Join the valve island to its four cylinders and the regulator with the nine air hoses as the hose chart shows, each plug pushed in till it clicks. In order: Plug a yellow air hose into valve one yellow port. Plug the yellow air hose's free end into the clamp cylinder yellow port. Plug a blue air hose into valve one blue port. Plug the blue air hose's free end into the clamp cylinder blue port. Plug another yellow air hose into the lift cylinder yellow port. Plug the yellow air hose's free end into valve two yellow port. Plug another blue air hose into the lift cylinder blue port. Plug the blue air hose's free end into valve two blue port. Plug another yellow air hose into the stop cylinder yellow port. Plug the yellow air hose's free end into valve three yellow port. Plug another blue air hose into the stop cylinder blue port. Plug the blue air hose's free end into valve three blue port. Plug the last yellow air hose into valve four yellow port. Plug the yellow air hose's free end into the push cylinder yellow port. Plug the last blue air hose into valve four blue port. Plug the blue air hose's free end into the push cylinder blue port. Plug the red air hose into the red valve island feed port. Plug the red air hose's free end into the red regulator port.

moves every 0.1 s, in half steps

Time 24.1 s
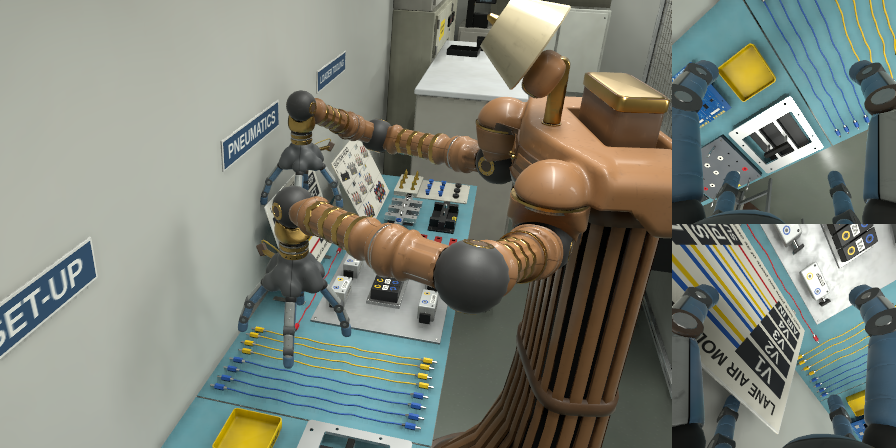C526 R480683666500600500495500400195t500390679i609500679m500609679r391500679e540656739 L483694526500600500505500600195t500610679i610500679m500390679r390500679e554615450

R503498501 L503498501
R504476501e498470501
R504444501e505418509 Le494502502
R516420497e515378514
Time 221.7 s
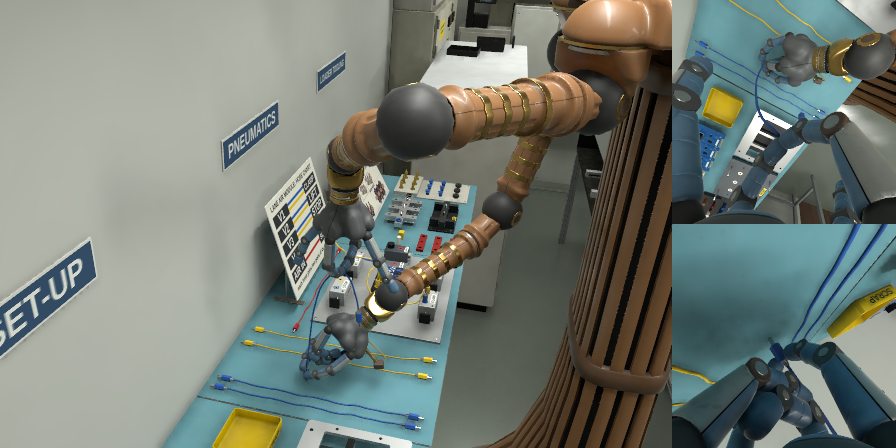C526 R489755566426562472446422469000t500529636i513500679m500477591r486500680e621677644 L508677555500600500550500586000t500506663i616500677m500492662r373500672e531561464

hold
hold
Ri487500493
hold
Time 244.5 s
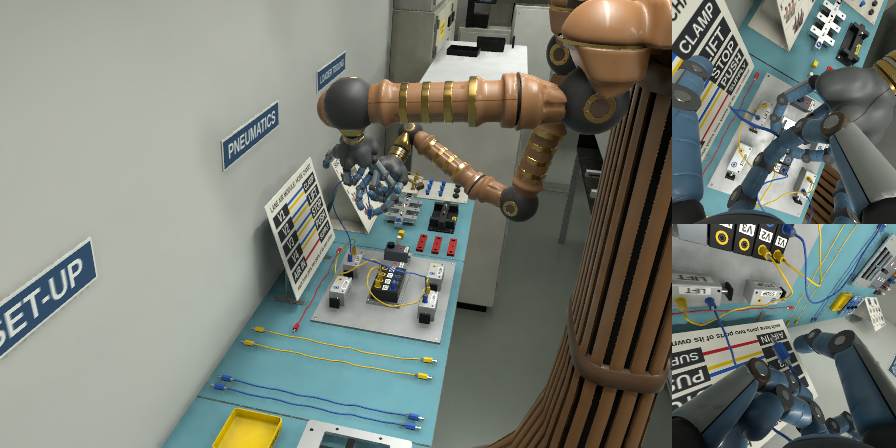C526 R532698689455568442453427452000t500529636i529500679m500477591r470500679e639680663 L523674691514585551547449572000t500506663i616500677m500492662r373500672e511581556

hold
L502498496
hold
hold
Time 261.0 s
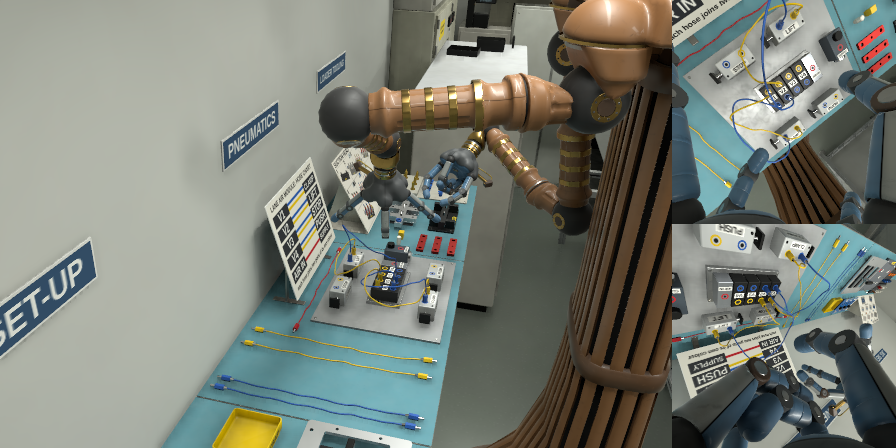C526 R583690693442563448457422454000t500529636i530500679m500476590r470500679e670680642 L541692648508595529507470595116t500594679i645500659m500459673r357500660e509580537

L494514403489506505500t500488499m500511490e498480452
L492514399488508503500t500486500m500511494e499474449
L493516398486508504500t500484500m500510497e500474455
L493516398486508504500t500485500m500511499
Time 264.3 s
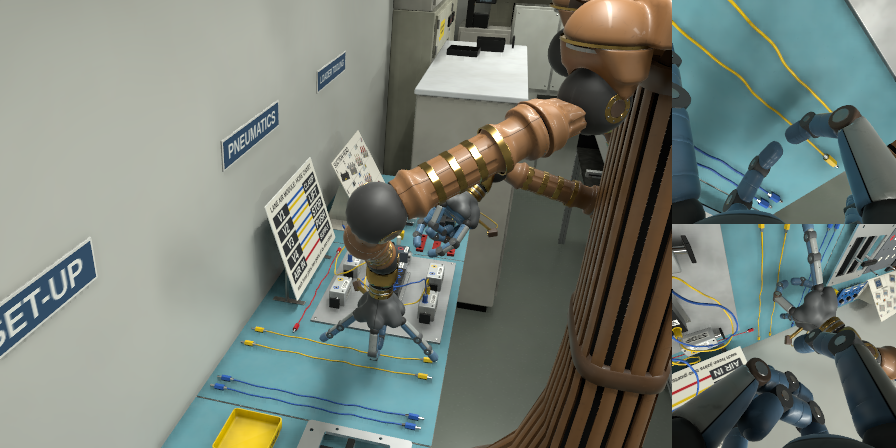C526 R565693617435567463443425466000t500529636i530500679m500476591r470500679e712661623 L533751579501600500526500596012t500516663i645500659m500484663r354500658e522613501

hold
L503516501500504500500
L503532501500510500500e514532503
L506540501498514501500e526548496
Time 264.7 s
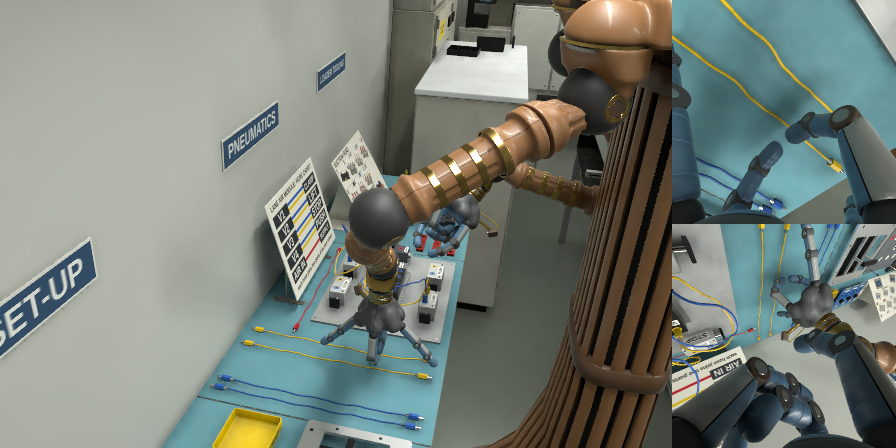C526 R565693617436567463442425466000t500529636i530500679m500476590r470500679e712661623 L534756579501600500531500595012t500516663i645500659m500484663r354500658e523616501

L506538501499512503500
L504534500501510502500
L503528501500506500500
L503524501500504500500
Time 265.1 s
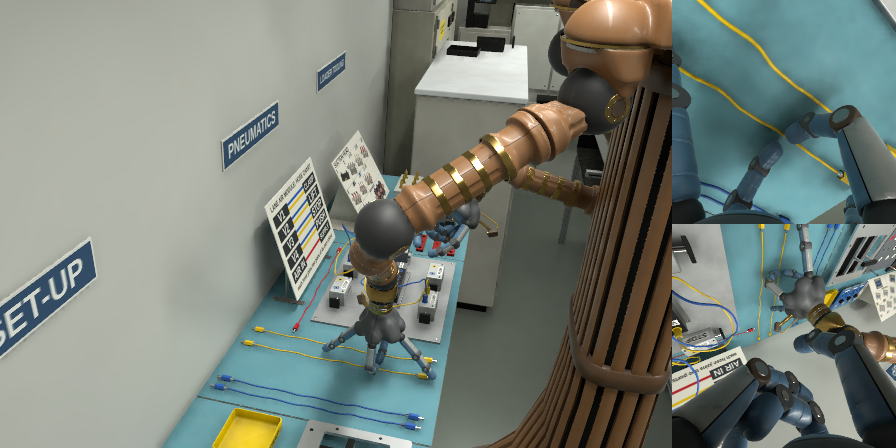C526 R565693617435567463442425466000t500529636i530500679m500476591r470500679e712661623 L534763580501600500537500593012t500516663i645500659m500484663r354500658e526623503

L503520501
L503512501
hold
hold
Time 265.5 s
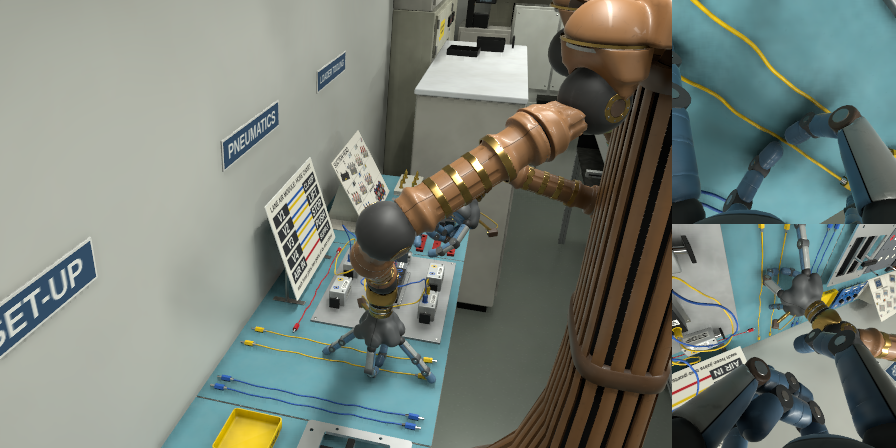C526 R565693617435567463443425466000t500529636i530500679m500476590r470500679e712661623 L534765580500600500538500592011t500515662i645500659m500485662r354500658e526624504

Lt500496501m500504501
hold
Lt500496501m500504501
Lt500495500m500505500
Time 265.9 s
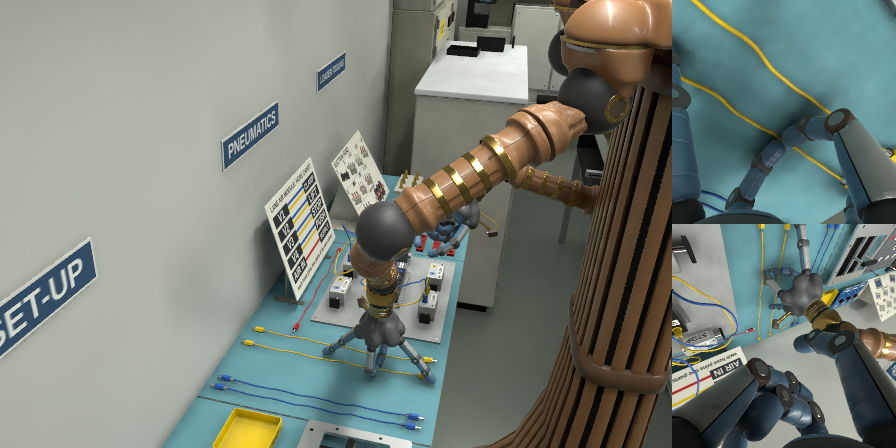C526 R565693617435567463442425466000t500529636i530500679m500476591r470500679e712661623 L534765580500600500538500593001t500510663i645500659m500489663r354500658e526624504

Lm500505500
Lt500496501m500505501
Lt500496500m500505502
Lt500496497i501500499m500506496r501500501
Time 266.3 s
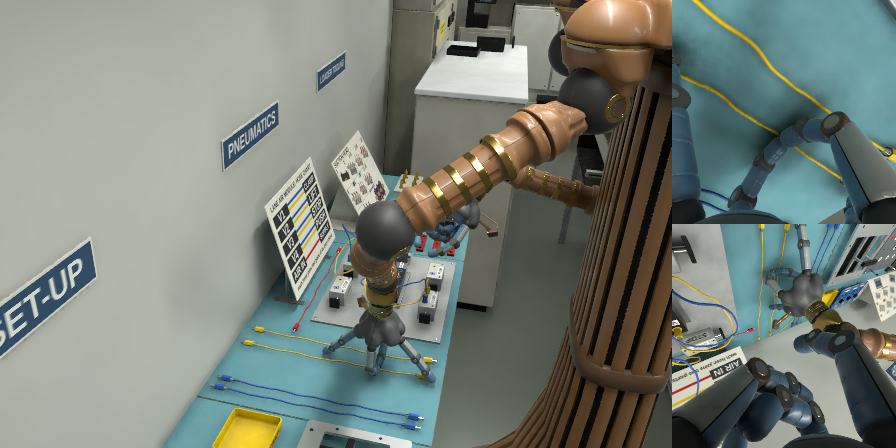C526 R565693617435567463443425466000t500529636i530500679m500476590r470500679e712661623 L534764580500600500538500593000t500508665i645500659m500492665r354500658e526624504

Lt500487489i498500502m500519484r506500505
Lt500480481i494500505m500529471r508500506
Lt500478479i491500507m500531468r508500506
Li491500507r508500506
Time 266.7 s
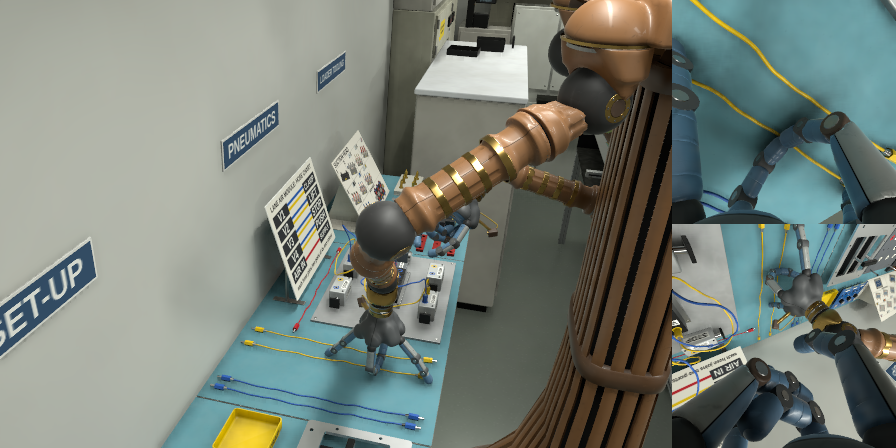C526 R565693617435567463442425466000t500529636i530500679m500476591r470500679e712661623 L534765580500600500538500593000t500507664i637500665m500493663r362500664e526624504

Li493500505r508500505
Lr508500505
Li494500504r508500505
L503494498i494500504r508500505
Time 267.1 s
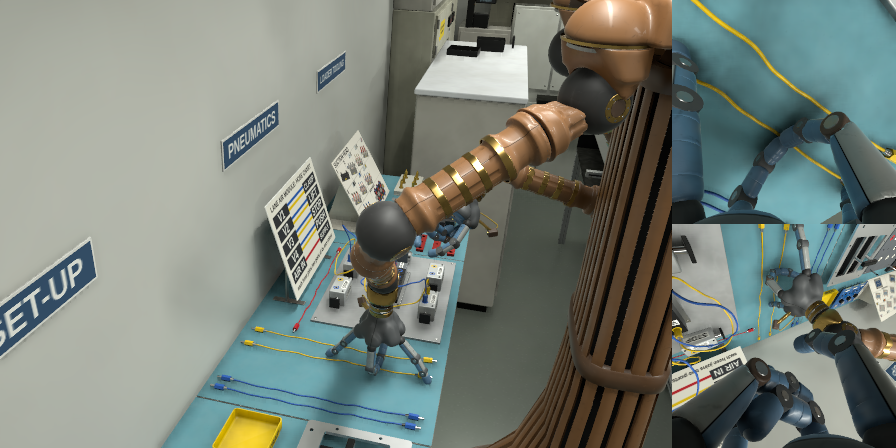C526 R565693617435567463443425466000t500529636i530500679m500476590r470500679e712661623 L534764580500600500538500593000t500507664i634500667m500493663r365500666e526624503

L503474498
L502456499r508500505
L498448501r507500504
R503498501 L496440500499502498500r507500504
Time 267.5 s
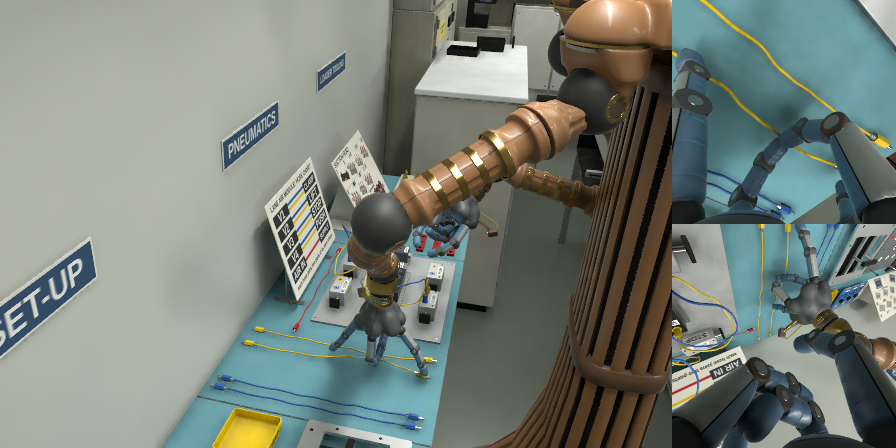C526 R565693617435567463442425466000t500529636i530500679m500476590r470500679e712661623 L534755579500600500538500592000t500507664i624500674m500493663r376500672e524619501

L494428499500504500500r506500504
L492414498500504500500r505500503
L491402496499504498500r506500503
R496508493500502500500 L489396497499506498500e482426478
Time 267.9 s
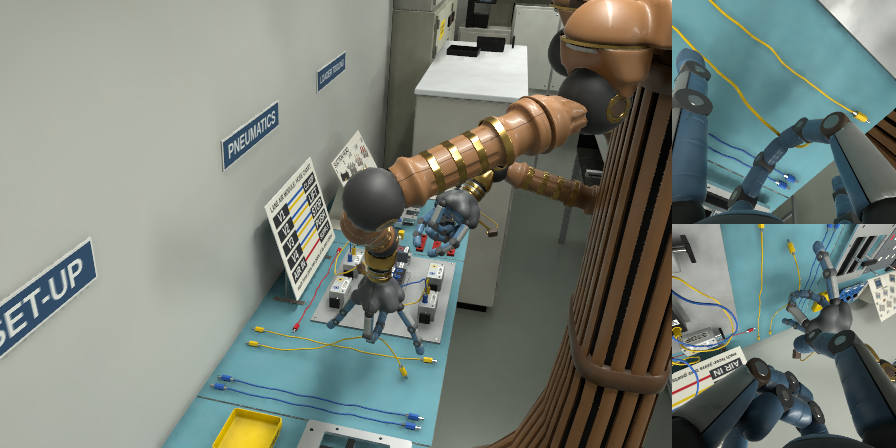C526 R565693617435567463442425467000t500529636i530500679m500476591r470500679e712661623 L531736579500600500541500591000t500507664i624500674m500493663r382500676e520605497

R483522480500504500500e491510515 L489392497
R472538466500508500500e484518527 L487394498499504498500
R464548457500510500500e476520515 L483396496499506498500
R456554452500510500500e468522517 L478402495500508500500
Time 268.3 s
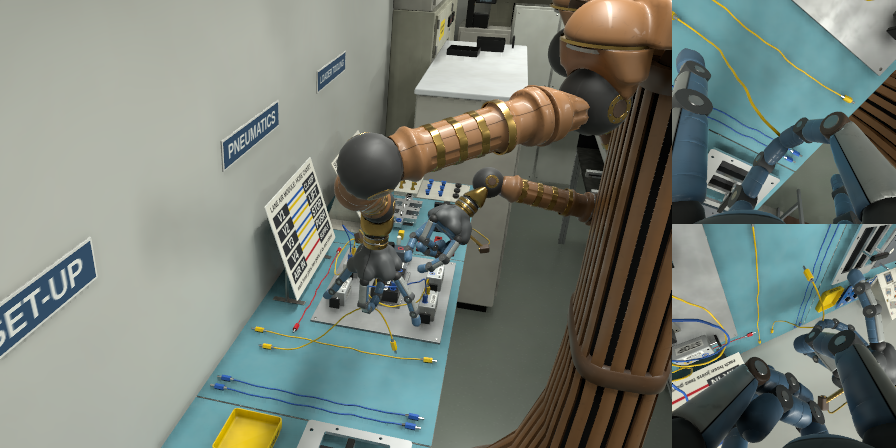C526 R557702609434567466440426470000t500529636i530500679m500476590r470500679e709664626 L528713578500600501545499589000t500507664i624500674m500493663r384500677e517588492

R453558447500510500500e461526531 L472410494500506500500
R452560445501510502500e455528526 L467416492497506499500
R452562445501512502500e449530520 L462420493497508499500
R452562445500512500500e442530517 L461428491499508498500
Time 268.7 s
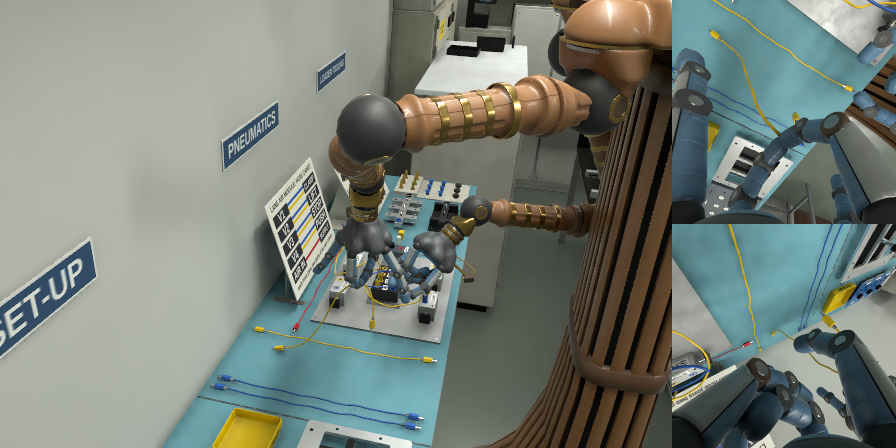C526 R546715597431567472438426475000t500529636i530500679m500476591r470500679e699670632 L520695576500600500550500587000t500507664i624500674m500493663r384500677e517572488

R451564448500510500500 L466438491499506498500
R451566455500508500500 L472450494500504500500
R449570463e433524509 L482458497
R450570472498502501500e429526525 L491464501500502500500
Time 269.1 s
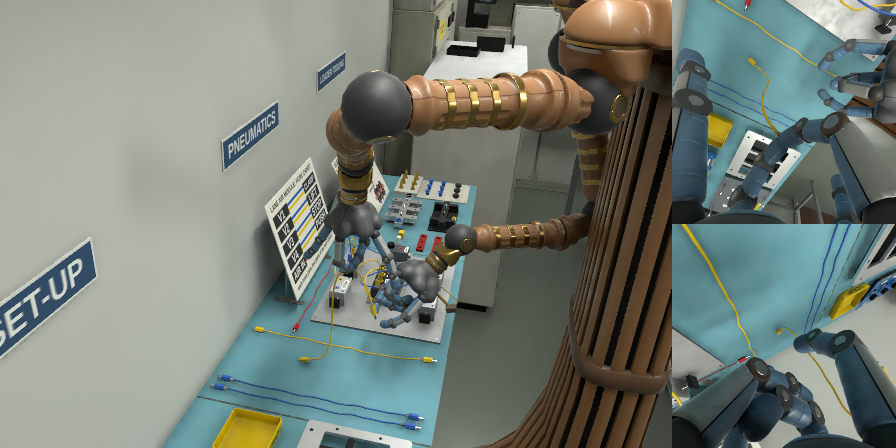C526 R534730588430567476437426477000t500529636i530500679m500476590r470500679e686675633 L514685574500600500552500585000t500507664i624500674m500493663r384500677e518562485

R455566481498502501500e434522522 L497464502
R464558487 L501464502
R471546492 L503466501
R482530494 L504476500
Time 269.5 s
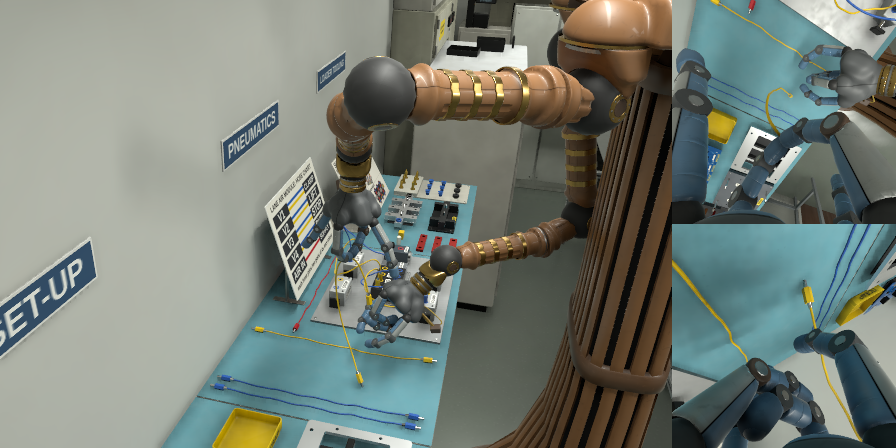C526 R526742585429567476437426478000t500529636i530500679m500476591r470500679e674679636 L513678574500600500553500585000t500507664i624500674m500493663r384500677e520556484

R493512497m500501513 L506488501
hold
hold
hold
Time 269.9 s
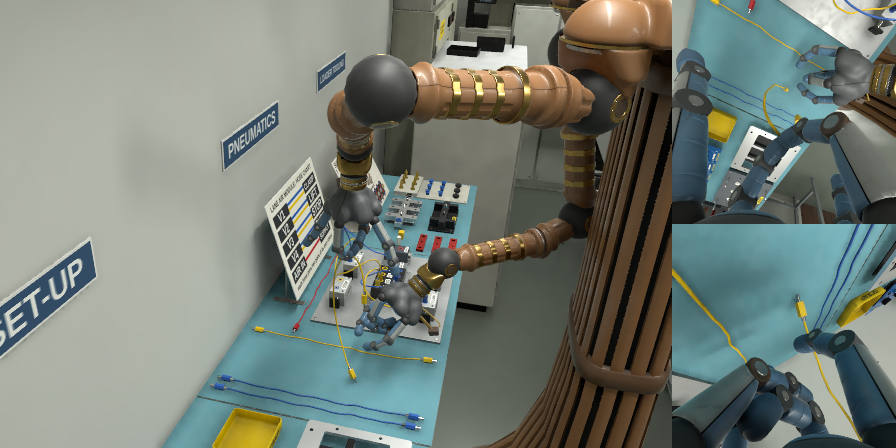C526 R525743585430567476437426478000t500529636i530500679m500476590r470500679e672679636 L514677574500600500553500585000t500507664i624500674m500493663r384500677e520556484

hold
hold
hold
L503498501
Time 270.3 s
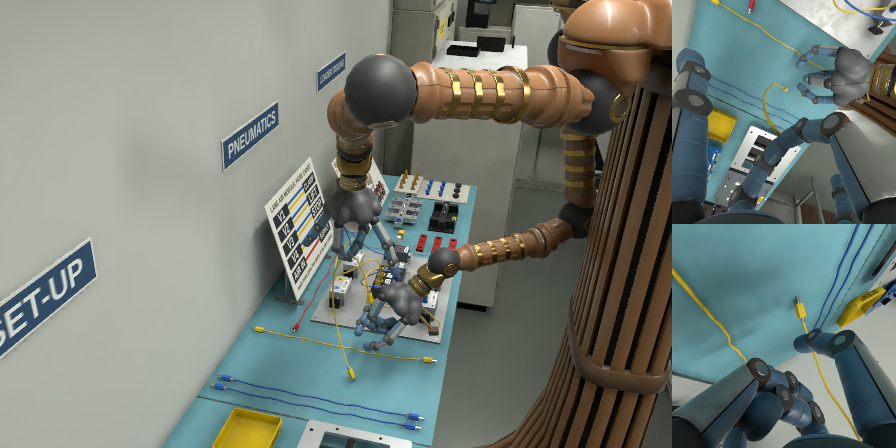C526 R525743585430567476437426478000t500529636i530500679m500476591r470500679e672679636 L514677574500600500553500585000t500507664i624500674m500493663r384500677e520556484

hold
hold
hold
hold
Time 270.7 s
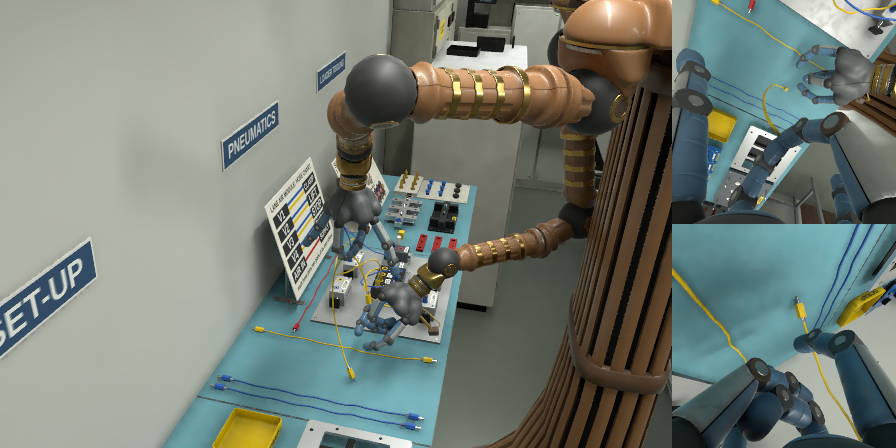C526 R525743585430567476437426478000t500529636i530500679m500476590r470500679e672679636 L514677574500600500553500585000t500507664i624500674m500493663r384500677e520556484

hold
hold
hold
hold
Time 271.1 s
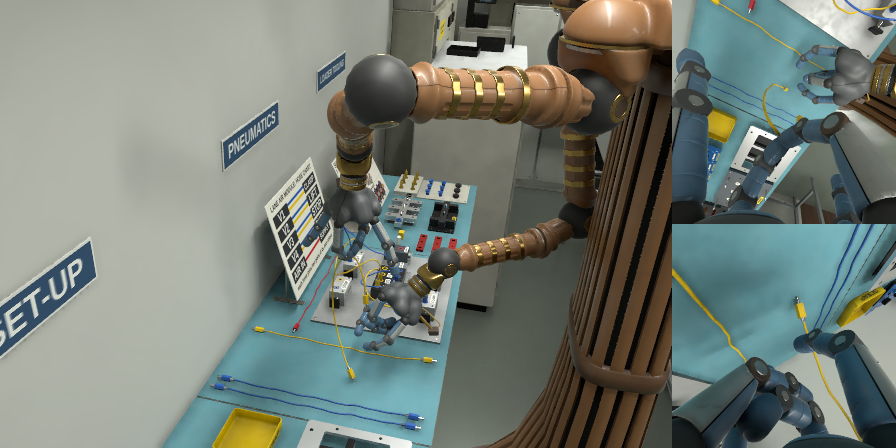C526 R525743585430567476437426478000t500529636i530500679m500476590r470500679e672679636 L514677574500600500553500585000t500507664i624500674m500493663r384500677e520556484

hold
hold
hold
hold
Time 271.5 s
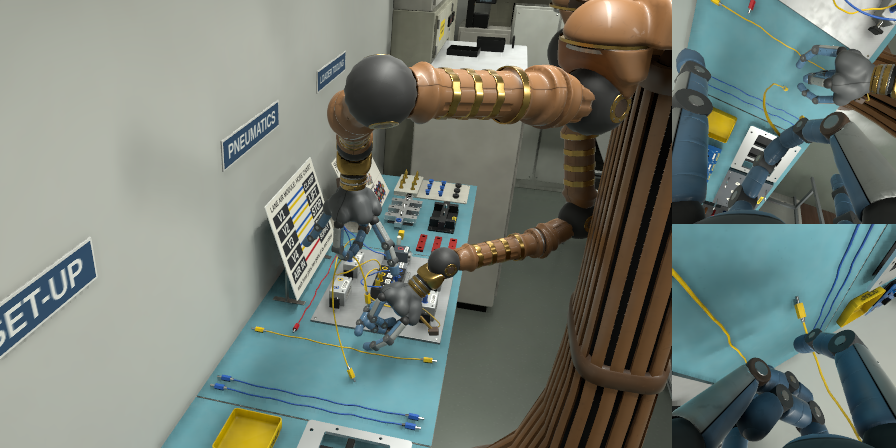C526 R525743585430567476437426478000t500529636i530500679m500476591r470500679e672679636 L514677574500600500553500585000t500507664i624500674m500493663r384500677e520556484

hold
hold
hold
hold
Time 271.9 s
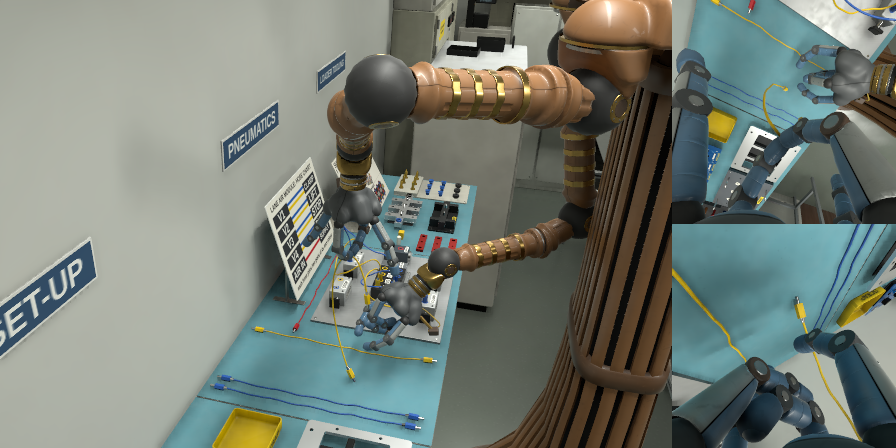C526 R525743585430567476437426478000t500529636i530500679m500476590r470500679e672679636 L514677574500600500553500585000t500507664i624500674m500493663r384500677e520556484

hold
hold
hold
hold
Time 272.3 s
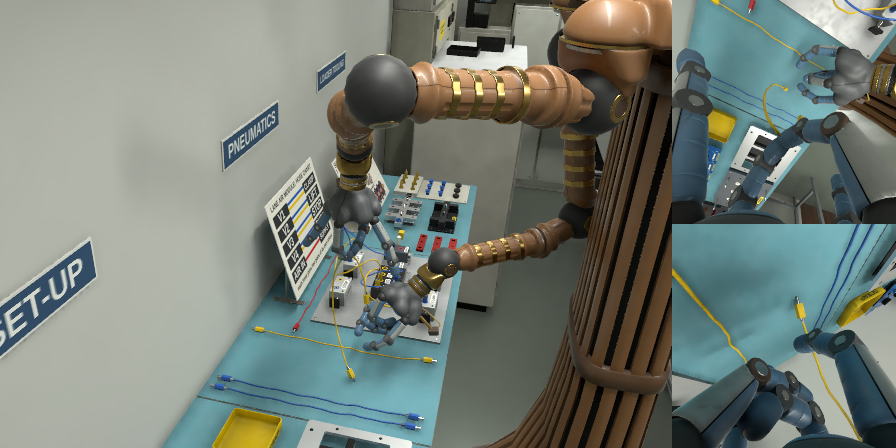C526 R525743585430567476437426478000t500529636i530500679m500476591r470500679e672679636 L514677574500600500553500585000t500507664i624500674m500493663r384500677e520556484

hold
hold
hold
hold
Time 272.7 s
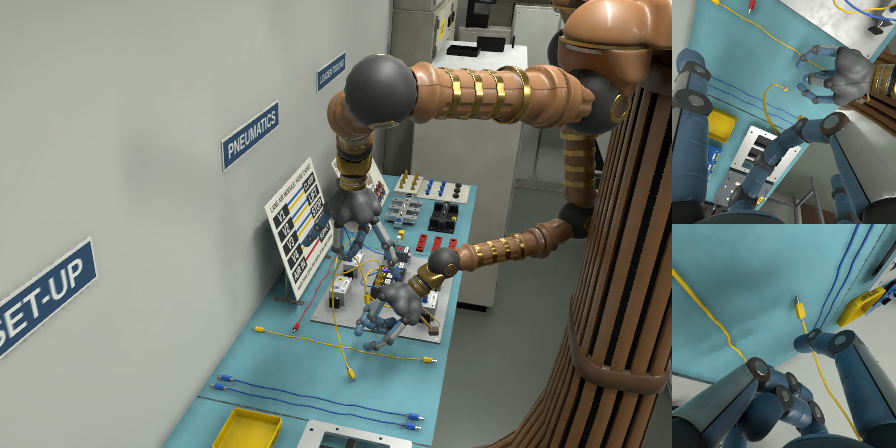C526 R525743585430567476437426478000t500529636i530500679m500476590r470500679e672679636 L514677574500600500553500585000t500507664i624500674m500493663r384500677e520556484

hold
hold
hold
hold
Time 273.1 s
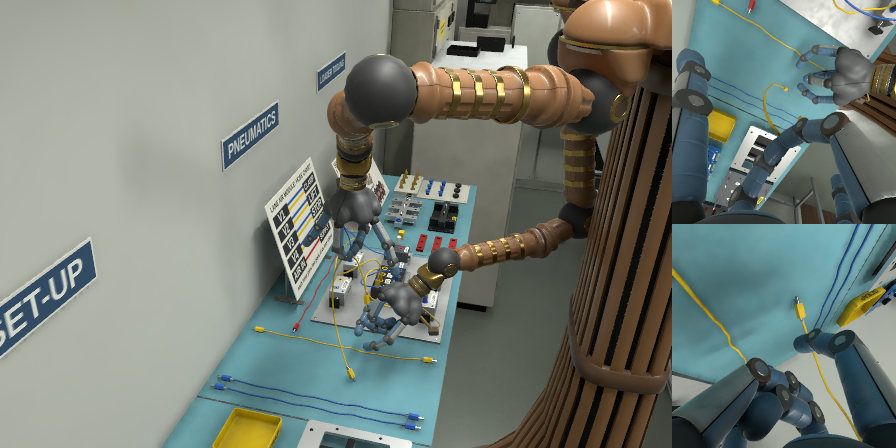C526 R525743585430567476437426478000t500529636i530500679m500476591r470500679e672679636 L514677574500600500553500585000t500507664i624500674m500493663r384500677e520556484

hold
hold
hold
hold
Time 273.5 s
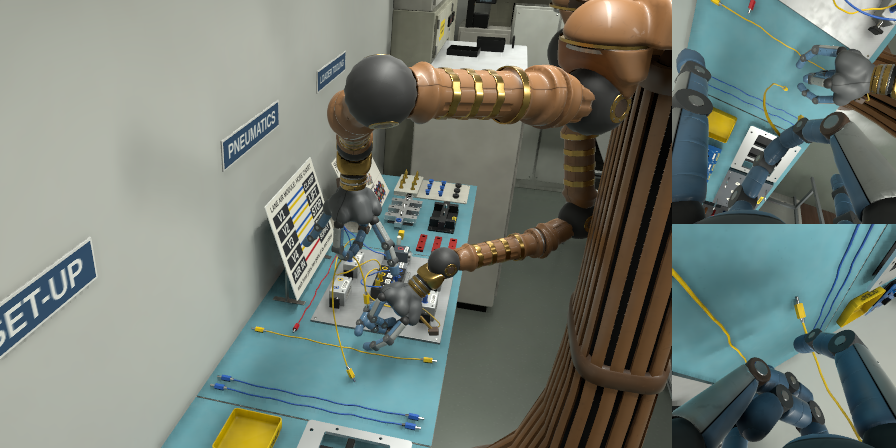C526 R525743585430567476437426478000t500529636i530500679m500476590r470500679e672679636 L514677574500600500553500585000t500507664i624500674m500493663r384500677e520556484

R501510483497500499500 L508496497
R500524462493500497500 L515494491
R500532451493500497500 L518492484
R500534446491500496500 L523492481
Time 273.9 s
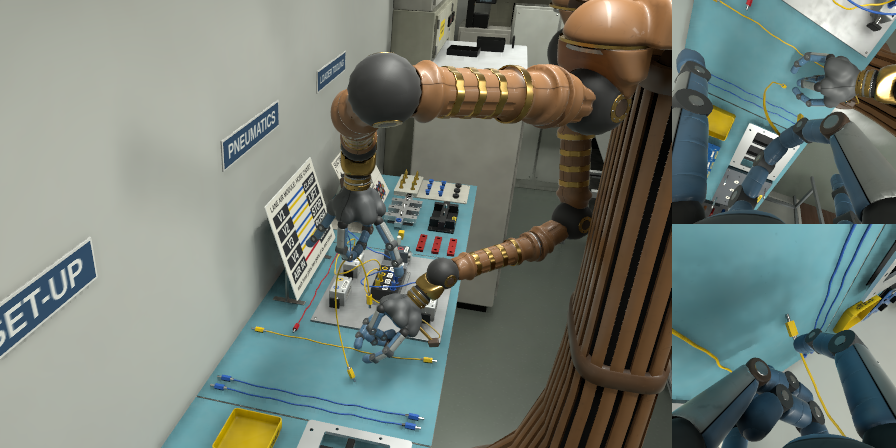C526 R525749576431567473435426481000t500529636i530500679m500476591r470500679e668680637 L516676571500600500553500585000t500507664i624500674m500493663r384500677e521554482

R494532452491500496500 L525490480
R488526462493500497500 L527490479
R480518475 L527490479
R476514484 L528490478
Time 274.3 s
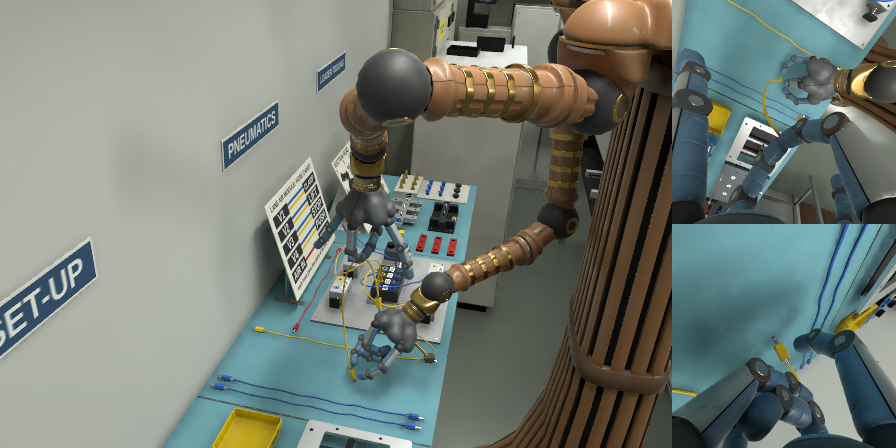C526 R521754568432567471434426485000t500529636i530500679m500476590r470500679e658681638 L521674566500600500553500585000t500507664i624500674m500493663r384500677e524552477

R484508493 L526490481
L521492485
L519492488
L515494491
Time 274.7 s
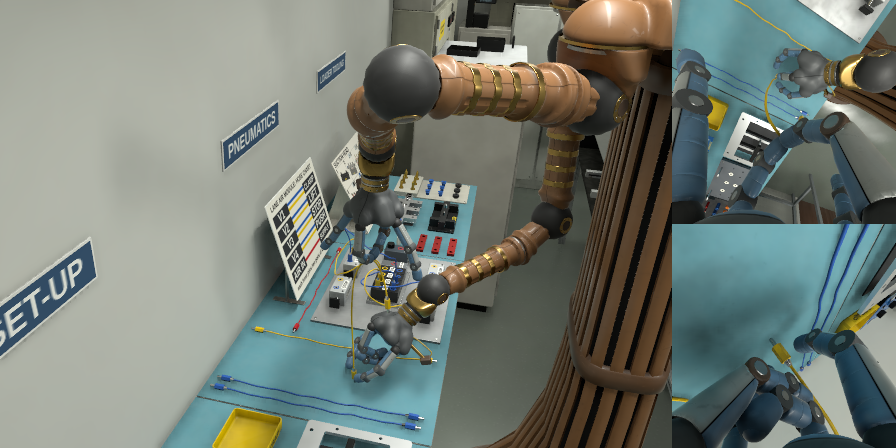C526 R519755568432567471434426485000t500529636i530500679m500476590r470500679e655681639 L525673563500600500553500585000t500507664i624500674m500493663r384500677e526550474

R501498502 L508496495
L504498500
R501498502
hold
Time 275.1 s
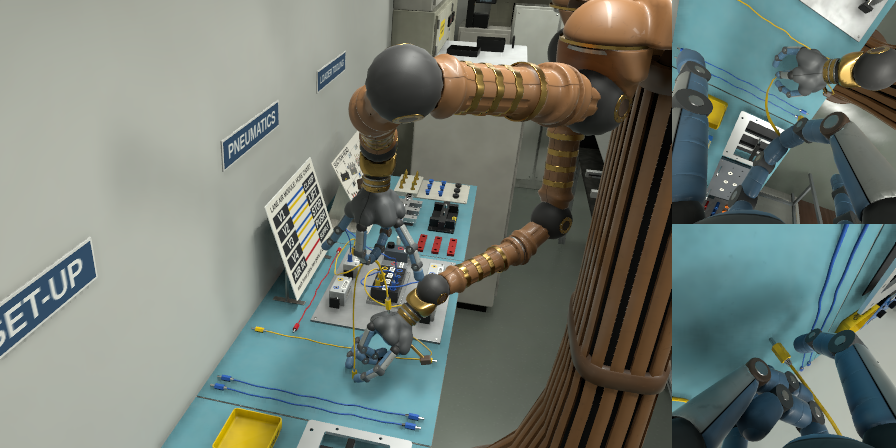C526 R519755568432567471434426485000t500529636i530500679m500476591r470500679e654681639 L525673562500600500553500585000t500507664i624500674m500493663r384500677e527550473

hold
hold
L506498501
R503496501
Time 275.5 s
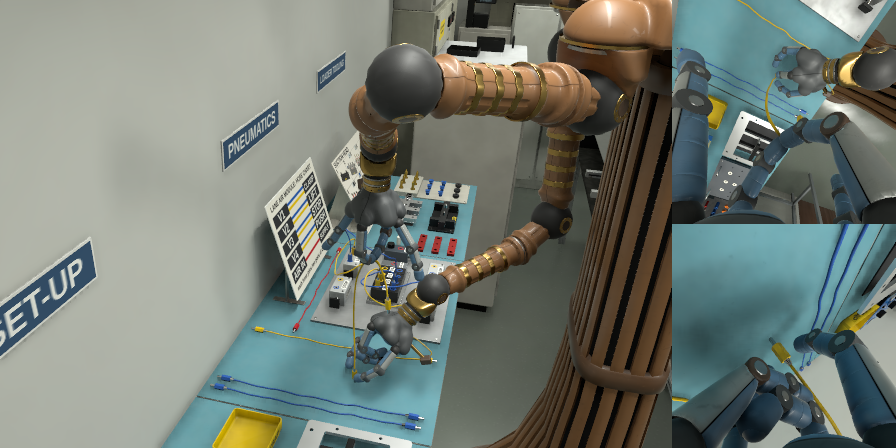C526 R519755567432567471434426485000t500529636i530500679m500476590r470500679e655681639 L526673562500600500553500585000t500507664i624500674m500493663r384500677e527550473

L504498502
hold
hold
hold
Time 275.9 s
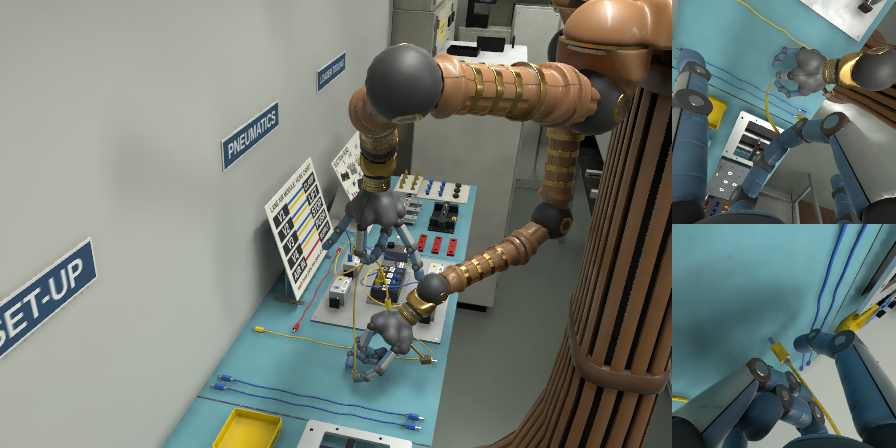C526 R519755567432567471434426485000t500529636i530500679m500476591r470500679e655681639 L526673562500600500553500585000t500507664i624500674m500493663r384500677e527550473

hold
hold
hold
hold
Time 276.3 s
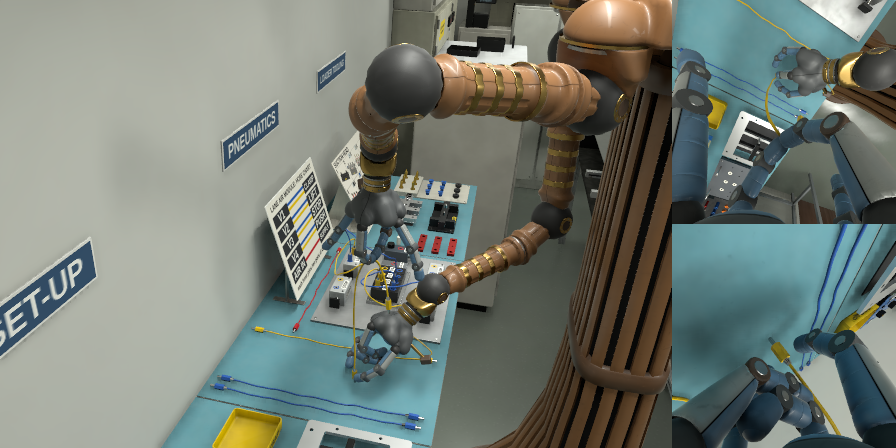C526 R519755567432567471434426485000t500529636i530500679m500476590r470500679e655681639 L526673562500600500553500585000t500507664i624500674m500493663r384500677e527550473

hold
hold
hold
Ri492500500r508500500
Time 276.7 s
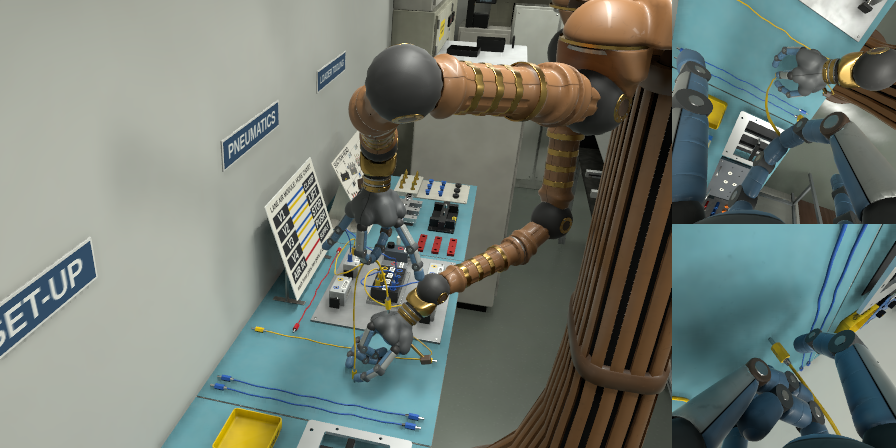C526 R519755567432567471434426485000t500529636i529500679m500476591r470500679e655681639 L526673562500600500553500585000t500507664i624500674m500493663r384500677e527550473

hold
Ri492500500r508500500
Ri492500499r508500499
Ri492500499r508500499
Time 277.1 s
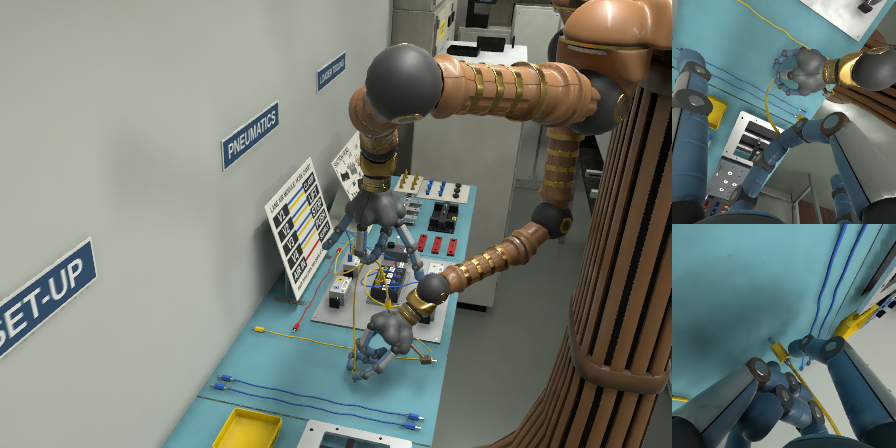C526 R519755567432567471434426485000t500529636i519500679m500476590r481500679e655681639 L526673562500600500553500585000t500507664i624500674m500493663r384500677e527550473

Ri491500499r509500499
Ri490500497r510500497
Ri488500496r511500496
Ri487499494r512499495
